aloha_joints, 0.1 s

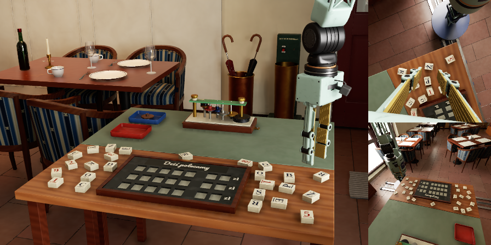R joints 52 29 132 0 19 -23, 364 -435 158, 0 0 -100, 49 87 0, 56. Torso joints 112. Base. Camera 351 854 690, 29 -90 -33, -95 -30 -2
[0.915, 0.508, 2.304, -0.002, 0.335, -0.400, 0.32, 0.112, 0.000, 0.000, 0.000]

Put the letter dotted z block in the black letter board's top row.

[0.915, 0.502, 2.303, -0.002, 0.340, -0.400, 0.32, 0.088, 0.000, 0.000, 0.000]
